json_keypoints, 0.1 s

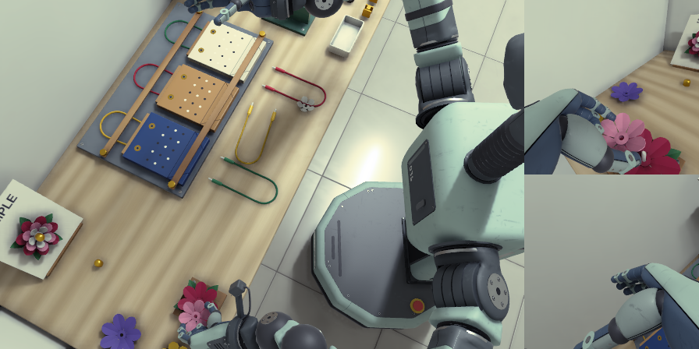R 549 -212 361, 79 61 9, 60 -73 -32, 81, tips 13 -10 103, 18 89 104, 3 90 105, -11 90 102. L 566 269 63, 44 -47 -77, -74 -68 -1, 32, tips 12 -7 105, 13 -67 105, 5 -36 59, -8 -34 52. Base. Camera 434 296 945, 1 -35 -94, -100 -3 0
{"right": {"points": [454.2, -284.5, 350.3, 518.9, -175.0, 377.5, 579.2, -248.9, 345.4], "thumb": [12.5, -10.3, 103.3], "index": [17.8, 89.0, 104.3], "middle": [3.3, 89.6, 105.3], "ring": [-10.6, 89.9, 102.2]}, "left": {"points": [513.0, 325.5, 155.2, 546.7, 251.6, 63.2, 584.9, 286.6, 63.6], "thumb": [12.5, -7.0, 104.7], "index": [12.7, -66.6, 105.2], "middle": [5.3, -36.4, 59.2], "ring": [-8.4, -34.1, 52.3]}, "base": [0.0, 0.0, 0.000]}

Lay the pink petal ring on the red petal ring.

{"right": {"points": [454.1, -285.0, 350.5, 518.9, -175.5, 377.5, 579.1, -249.4, 345.3]}, "left": {"points": [511.8, 304.8, 151.9, 546.7, 232.0, 59.8, 582.5, 264.9, 60.3], "thumb": [12.5, -8.6, 104.8], "index": [12.8, -64.4, 105.1], "middle": [5.3, -36.4, 59.1], "ring": [-8.4, -34.1, 52.9]}}
